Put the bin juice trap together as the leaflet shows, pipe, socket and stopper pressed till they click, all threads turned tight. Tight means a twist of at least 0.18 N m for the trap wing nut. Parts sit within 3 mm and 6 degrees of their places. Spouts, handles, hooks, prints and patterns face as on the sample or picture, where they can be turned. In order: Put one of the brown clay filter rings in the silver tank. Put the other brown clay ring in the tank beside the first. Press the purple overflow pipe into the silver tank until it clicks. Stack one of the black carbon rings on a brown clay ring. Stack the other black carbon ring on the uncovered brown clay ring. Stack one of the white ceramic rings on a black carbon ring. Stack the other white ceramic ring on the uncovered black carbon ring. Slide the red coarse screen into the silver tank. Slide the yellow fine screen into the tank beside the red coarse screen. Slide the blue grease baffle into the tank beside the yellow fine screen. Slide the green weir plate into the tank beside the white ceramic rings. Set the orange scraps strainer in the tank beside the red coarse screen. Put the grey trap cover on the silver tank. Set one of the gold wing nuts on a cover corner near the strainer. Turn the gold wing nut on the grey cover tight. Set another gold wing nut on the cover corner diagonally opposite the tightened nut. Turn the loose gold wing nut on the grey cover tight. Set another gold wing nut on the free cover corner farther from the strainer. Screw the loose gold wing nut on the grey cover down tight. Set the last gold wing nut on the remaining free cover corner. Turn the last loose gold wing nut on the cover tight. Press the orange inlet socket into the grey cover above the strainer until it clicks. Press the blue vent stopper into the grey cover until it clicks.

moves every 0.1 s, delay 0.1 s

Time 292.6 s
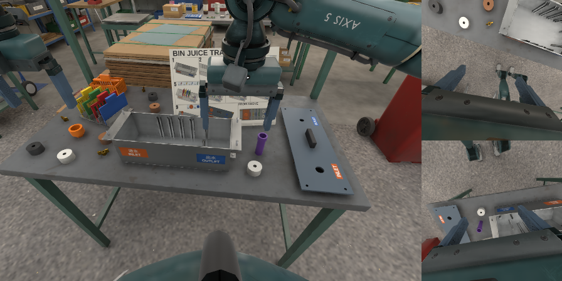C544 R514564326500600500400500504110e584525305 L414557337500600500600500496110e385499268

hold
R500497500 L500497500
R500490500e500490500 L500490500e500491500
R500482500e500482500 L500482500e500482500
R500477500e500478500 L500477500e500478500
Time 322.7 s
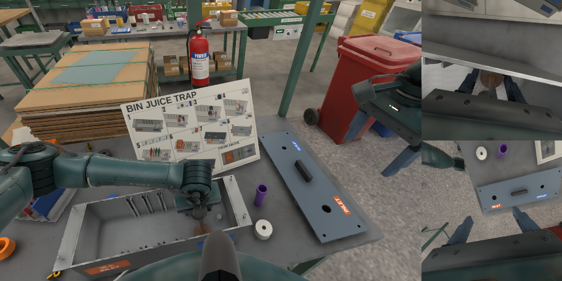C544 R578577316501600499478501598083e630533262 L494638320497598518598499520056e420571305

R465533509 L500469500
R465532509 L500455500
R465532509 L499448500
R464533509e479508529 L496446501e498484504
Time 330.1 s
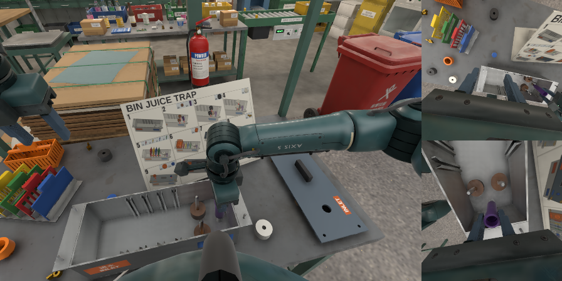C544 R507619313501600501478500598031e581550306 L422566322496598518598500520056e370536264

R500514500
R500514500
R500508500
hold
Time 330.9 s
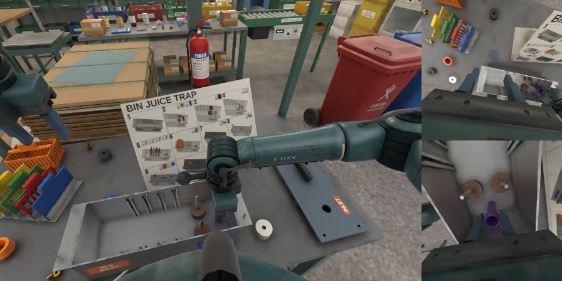C544 R507626313500600501478499598031e580554306 L422566322496598518598500520056e371536264

R500515500
R500516500
hold
hold
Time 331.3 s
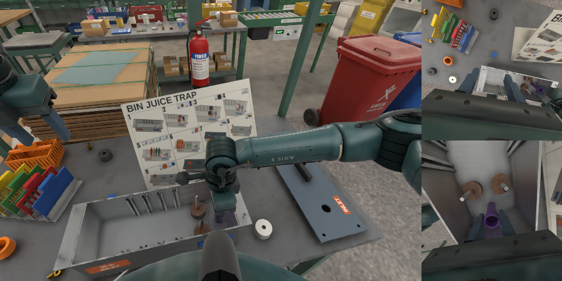C544 R506627314500600501478499598031e579554307 L422566322496598518598500520056e371536265

hold
R503511500
R503506500e501499500
R502502500
R502499499
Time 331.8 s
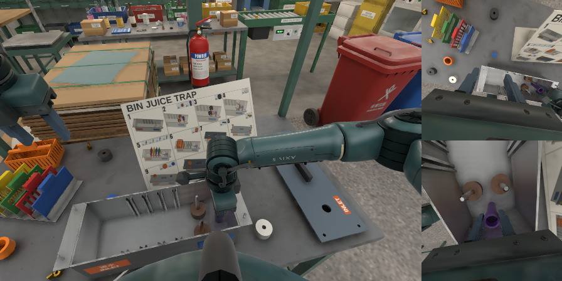C544 R507626313500600501478499598031e580554306 L422566322496598518598500520056e371536264

hold
R502499500
hold
hold
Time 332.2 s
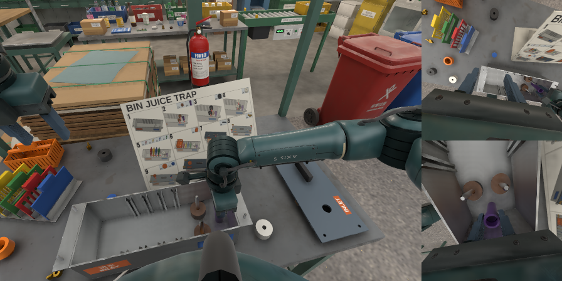C544 R507626313500600501478499598031e580553306 L422566322496598518598500520056e371536264

R501499500
R501498500
R501498500
hold
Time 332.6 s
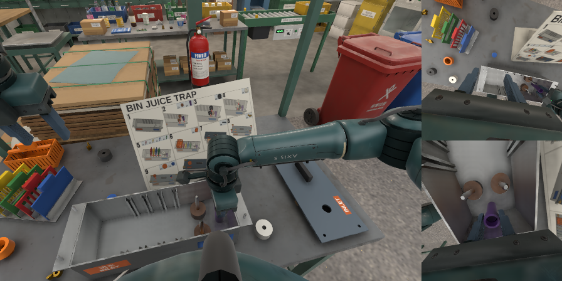C544 R507625313500600501478499598031e580553306 L422566322496598518598500520056e371536264

hold
R501503500
R501507500
R500509499
R500511499
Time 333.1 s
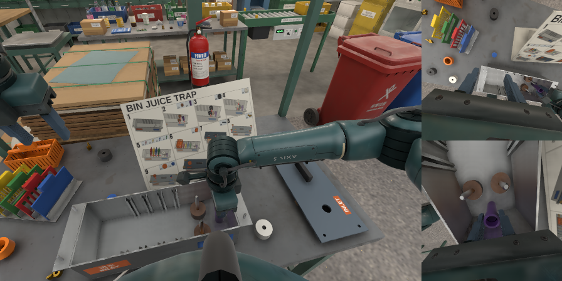C544 R507626313500600501478499598031e580553306 L422566322496598518598500520056e371536264

R500514500
R501517500
hold
R502517500
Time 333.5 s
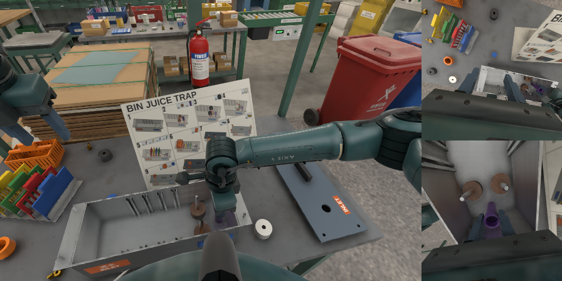C544 R507627314500600501478499598031e579554307 L422566322496598518598500520056e371536265

hold
hold
hold
R503511500
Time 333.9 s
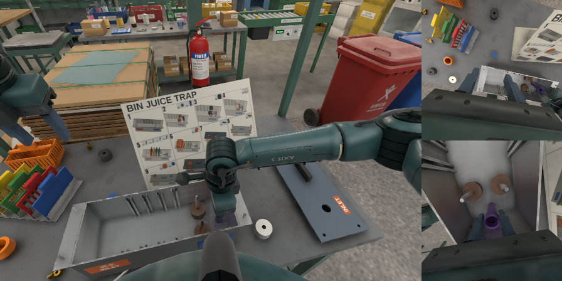C544 R506627314500600501478499598031e579554307 L422566322496598518598500520056e371536265

R503507500
R503503500
R502500499
R501499499
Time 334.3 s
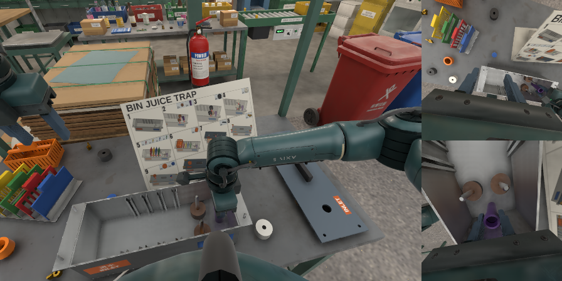C544 R507626313500600501478499598030e580553306 L422566322496598518598500520056e371536264

R501499500
hold
hold
R501498500
R501496500
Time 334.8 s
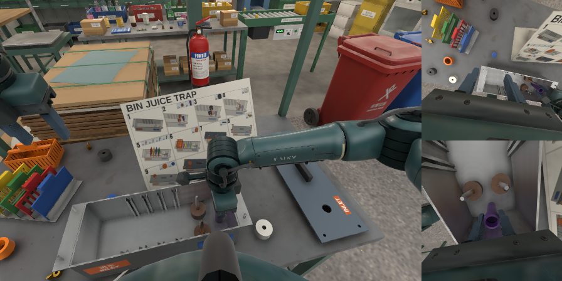C544 R507626313500600501478499598030e580553306 L422566322496598518598500520056e371536264

hold
hold
hold
R500503500
R500507500
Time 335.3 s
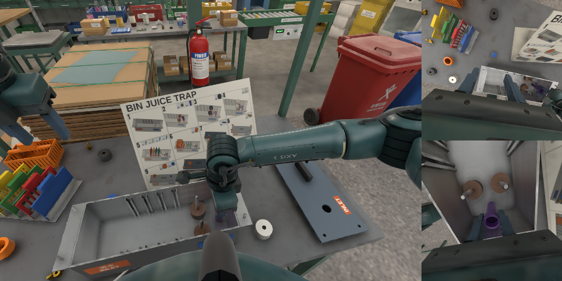C544 R507625313500600501478499598030e580553306 L422566322496598518598500520056e371536264

R500510500
R500510500
R500514500
R501517500
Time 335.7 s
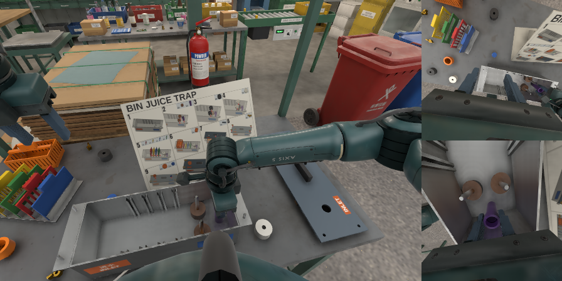C544 R507627313501600501478499598030e579554307 L422566322496598518598500520056e370536264

hold
R503517500
hold
hold
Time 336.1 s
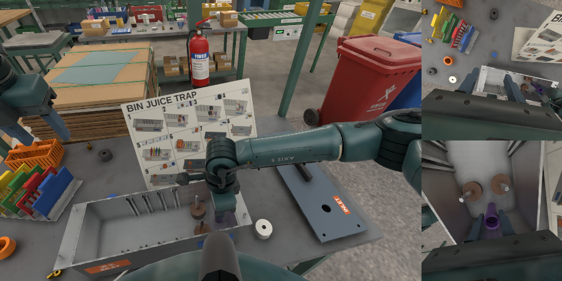C544 R506627314500600501478499598030e579554307 L422566322496598518598500520056e371536265

R501511499
R500507499
R500502499
R500499499
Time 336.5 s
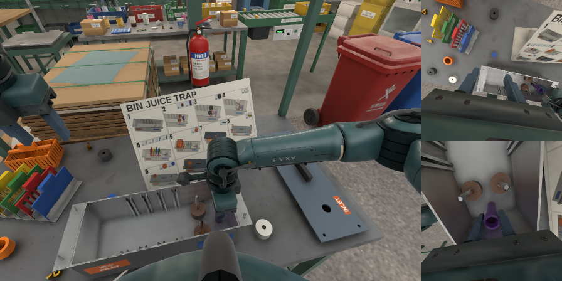C544 R507627313500600501478499598030e580554306 L422566322496598518598500520056e371536264

R500498499
hold
hold
R500498499500499500514 L497509509500496500510
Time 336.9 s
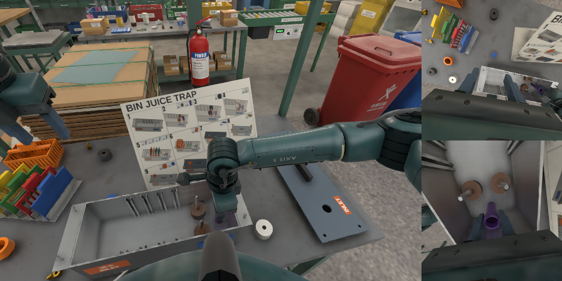C544 R507627313500600501478499598030e580554306 L422566322496598518598500520056e371536264

L493520519500492500500
L489529527500489500500e503503508
R500498501 L486534533500487500500
R500487500 L485537536500485500500
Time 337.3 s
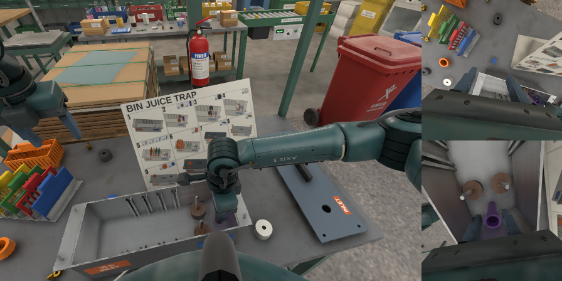C544 R507627313500600501478499597044e580554306 L419575332494598517595500533066e371538267

R501473500 L486537535501485500500
R502460501 L486537535501485500500
R504453500 L486537535501486501500
R507451500 L486537536501486501500
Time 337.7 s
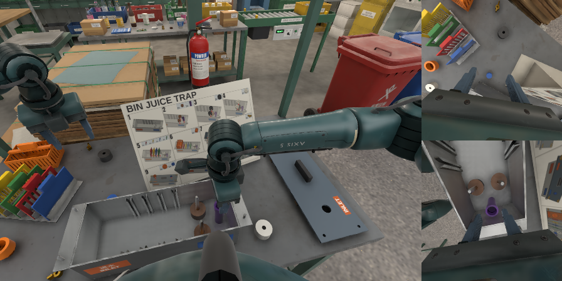C544 R508614313500600501478499597044e581548306 L413591347491598515585499553066e375541274

R509451501 L486537536501485500500
R510451501499500499500 L486536536501485500500
R511451500 L486536536501485500500
R514451500 L486536536501485500500
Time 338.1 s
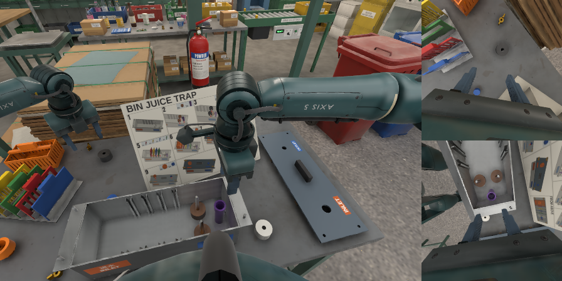C544 R511595313500600501478499597044e586537305 L408605361488598514573499568066e382547285

R518454500e516474490 L487535534501486501500
R526460501 L489528527501489501500
R535467501 L492519520501492500500
R543478501 L496509511501496500500
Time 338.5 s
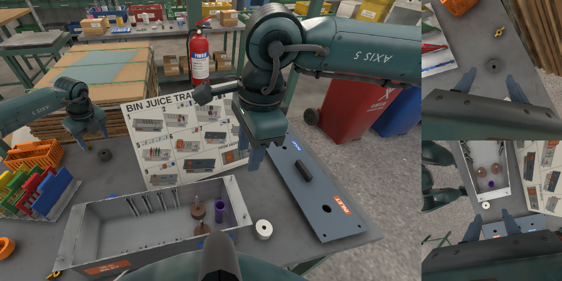C544 R521572313501600501478500597044e593526301 L402620377485598511557499582066e394553296

R548489501
R550496501 L500500500
R551500501
R551501501
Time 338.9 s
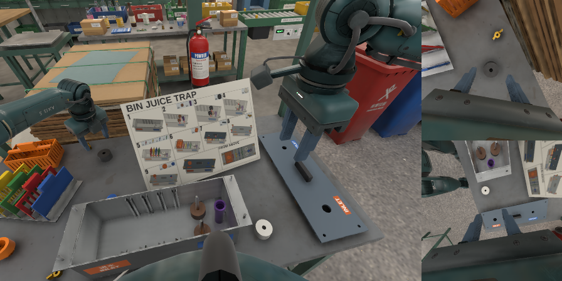C544 R542568314500600500478500597044e609526290 L402622378485598512555499583066e397555298

R551500501
R551500501e527505464
R551501501e524503463
R551500501e520505465
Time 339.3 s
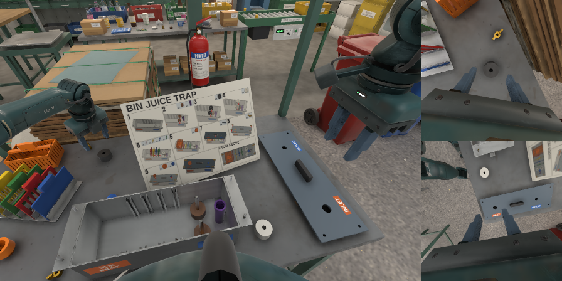C544 R565568314500600500478500597044e623530274 L402622378485598512555499583066e397555298

R549500501
R540500501
R528500501
R515500501
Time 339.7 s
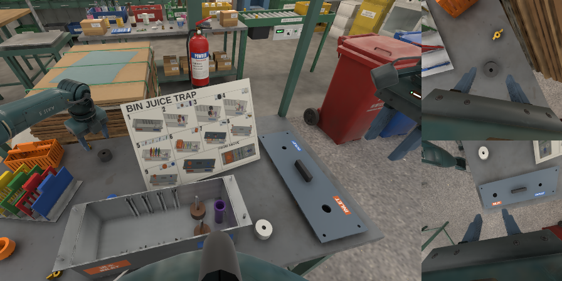C544 R584568314500600500478500597044e630533260 L402622378485598512555498583066e397555298

hold
hold
hold
hold
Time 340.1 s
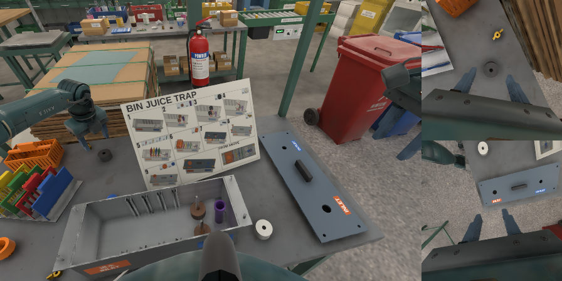C544 R586568314501600500478500597044e631533258 L402622378485598512555499583066e397555298

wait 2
L501511500
L501523500
L501531500499500500500
L502533500
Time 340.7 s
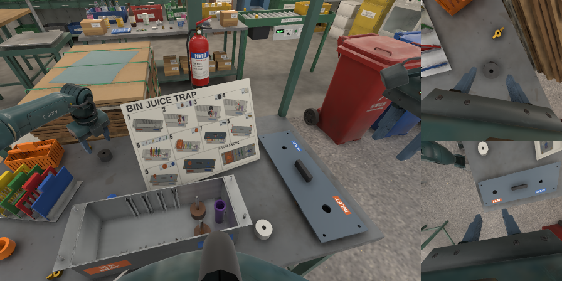C544 R586568314501600500478500597044e631533258 L402627379485598512555499583066e399557299

L501527500
L500517500
L500508500
hold
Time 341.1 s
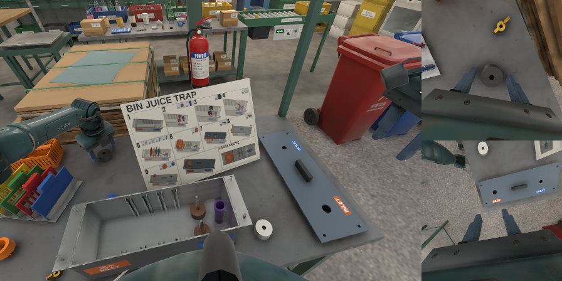C544 R586568314501600500478500597044e631533258 L402638379485598511555499583066e404562300

hold
L500499500500500500467
hold
L500500500
hold
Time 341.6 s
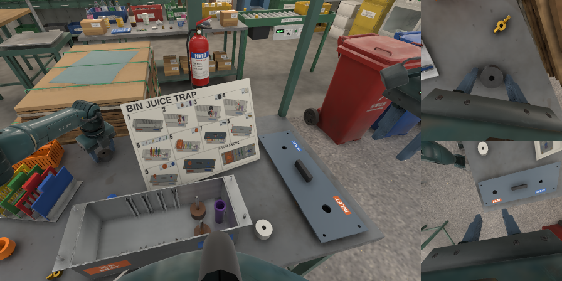C544 R586568314501600500478500597044e631533258 L402638379485598511555499583055e404562300

hold
hold
hold
hold
L500485500
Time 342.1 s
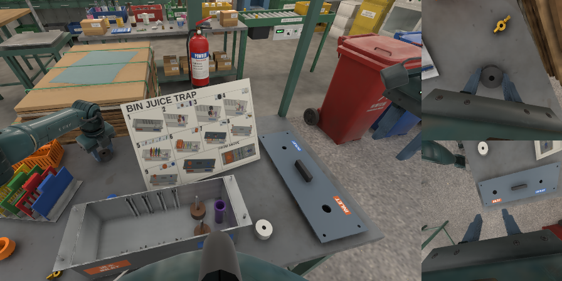C544 R586568314501600500478500597044e631533258 L402638379485598511555499583045e404562300

L500469500
L500455501
L501449500
L501446499
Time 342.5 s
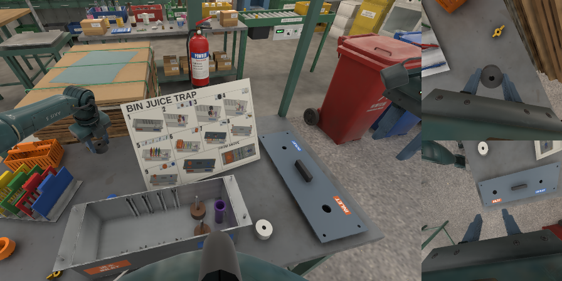C544 R586568314501600500478500597044e631533258 L403624379485598511555499583045e399557299

L503447496500501500500
L510451488500503500500e484476491
L518459479499506500500
L527473469499508500500
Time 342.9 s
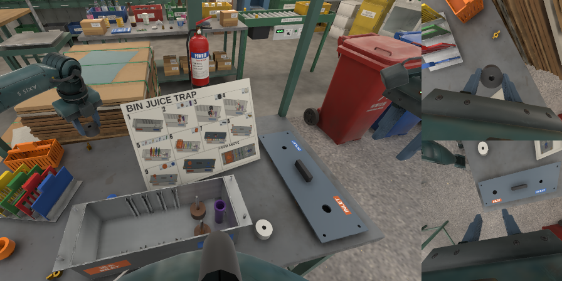C544 R586568314501600500478500597044e631533258 L404604376485598512557499582045e393546296

L533486463500510500500
L535496460500511499500
L535499459499511499500
L536501459499511499500
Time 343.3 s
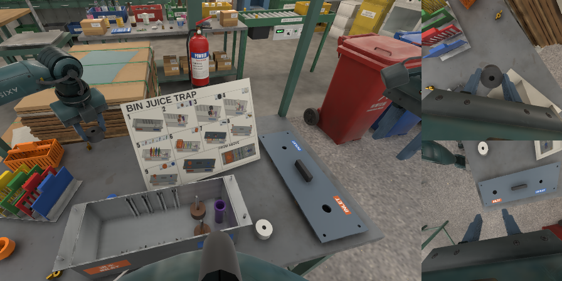C544 R586568314501600500478500597044e631533258 L419596358487598514570499572045e384543288

L537502459499511500500
L540502462499511500500
L543501465499511499500
L547501471499511499500
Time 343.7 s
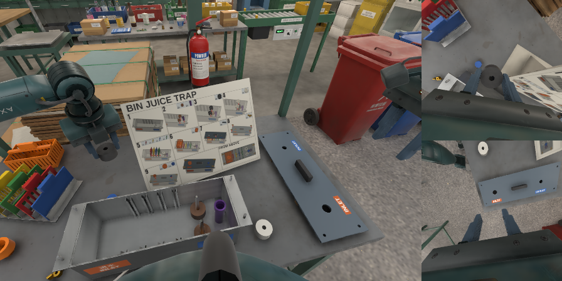C544 R586568314501600500478500597044e631533258 L435596341489598516581499559045e381544284

L550501475499511500500
L552500481500511500500e523500526
L553500485500511499500e527498528
L553500487500511499500e532500529
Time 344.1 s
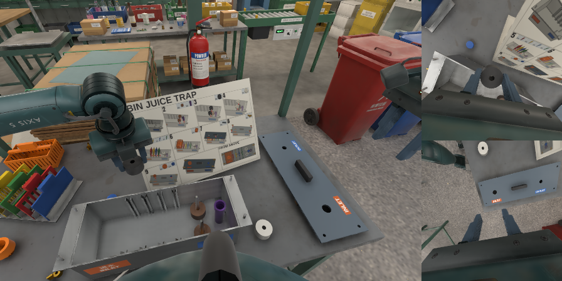C544 R586568314501600500478500597044e631533258 L457596330492598517589500545045e388545292

L553501487500511500500e537504529
L554501487500511500500
L553504488500511499500
L546517489500510499500
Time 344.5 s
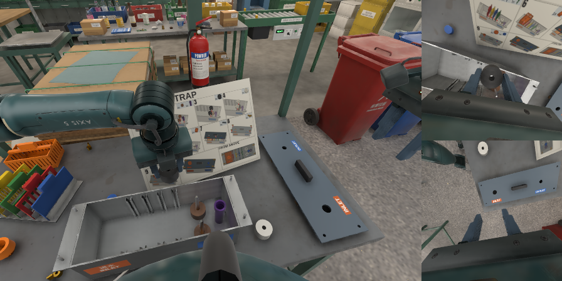C544 R586568314501600500478500597044e631533258 L480597324495598518596500530045e405545305

L537529491500508500500
L522532495500504500500
L509527498500502499500
L502516499
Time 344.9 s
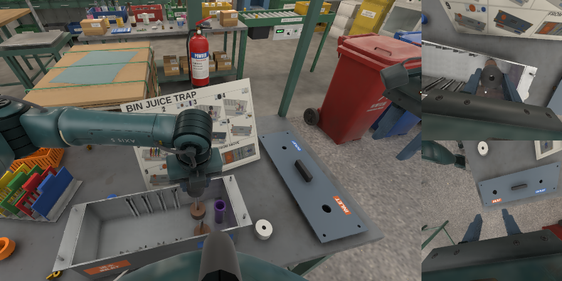C544 R586568314501600500478500597044e631533258 L493608320496598518598500520045e419551310

hold
hold
L500500500
hold
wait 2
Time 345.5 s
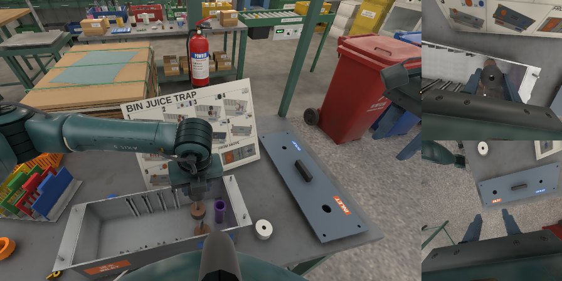C544 R586568314501600500478500597044e631533258 L493611320497598519598499520045e419554310

L499506499
L499511499499500501500
L499513500
L500513500
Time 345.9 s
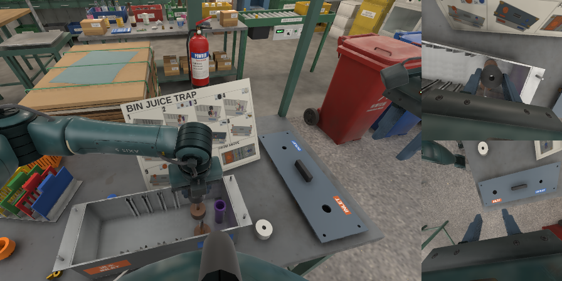C544 R586568314501600500478500597044e631533258 L493614320496598518598500520045e419555310

L500520499
L500526500
L499528500
L500525499
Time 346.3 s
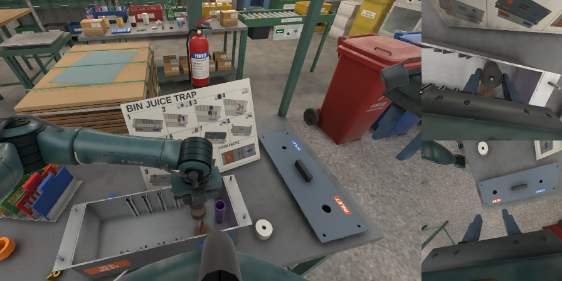C544 R586568314501600500478500597044e631533258 L493623320496598518598500520045e420559309

L500520499
L500513500
L500507500
hold
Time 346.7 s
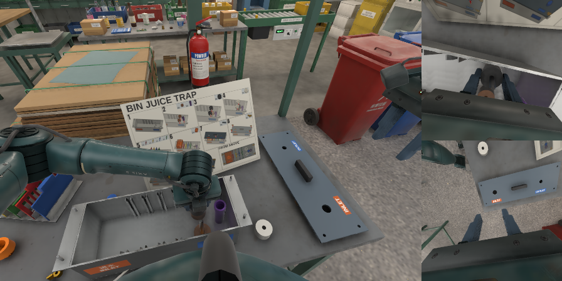C544 R586568314501600500478500597044e631533258 L493631320497598518598500520045e420563308

hold
L500501500500500500511
hold
hold
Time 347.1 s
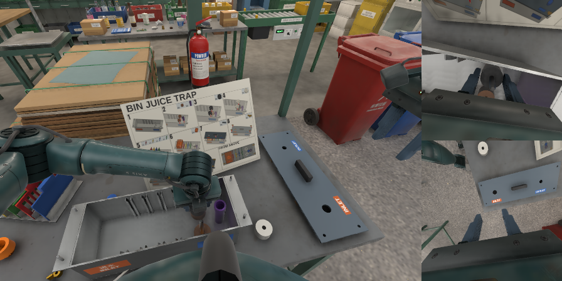C544 R586568314501600500478500597044e631533258 L493631320497598518598500520054e420563308

hold
L500491500
L500477500
L498463500500499500500
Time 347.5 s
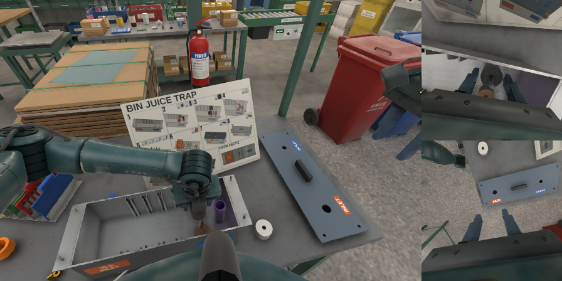C544 R586568314501600500478500597044e631533258 L493629320497598518598500520056e420563308

L495453498
L483457494499497500510
L465470487498495500500
L453482482498493500500
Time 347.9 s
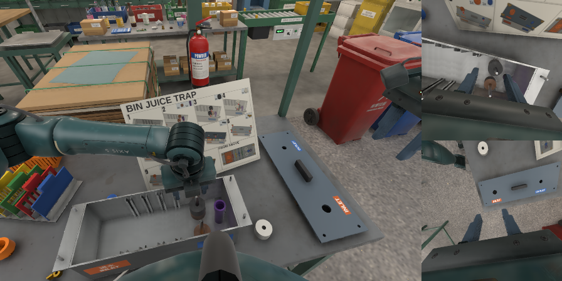C544 R586568314501600500478500597044e631533258 L488611318496598517597500523062e415554309

L450486480499493499500
L449488480498493500500
L449489482498492500500
L448490485498492500500
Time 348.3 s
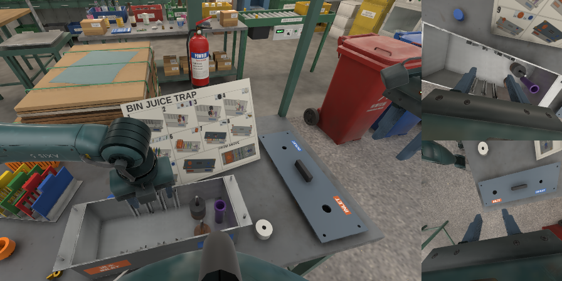C544 R586568314501600500478500597044e631533258 L466605310496599514594499533066e395549297

L447492488498492500500
L445493492498492500500
L445495497498492500500
L445498500498492500500
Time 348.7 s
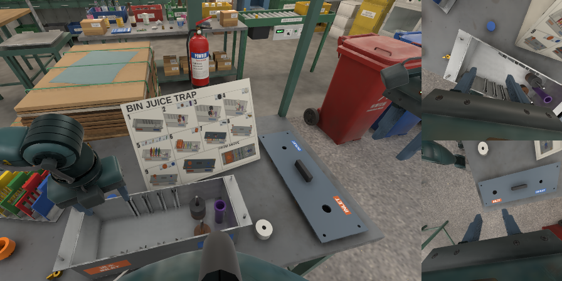C544 R586568314501600500478500597044e631533258 L442601306495599511590499544066e376545275

L445500502498492499500
L445500498499492499500
L447500489499492500500
L451500478498492500500
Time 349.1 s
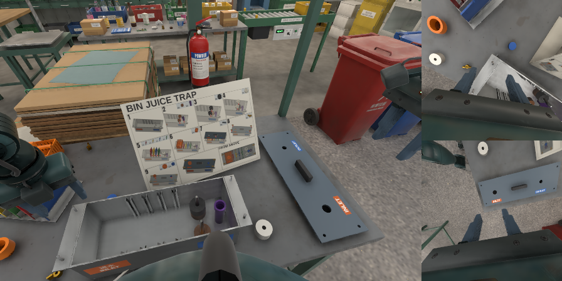C544 R586568314501600500478500597044e631533258 L418601306496600509584499555066e367541251

L456499469498492499500e500491441
L460500463499492499500e506491437
L461503461499492499500e511492439
L461507463498492499500
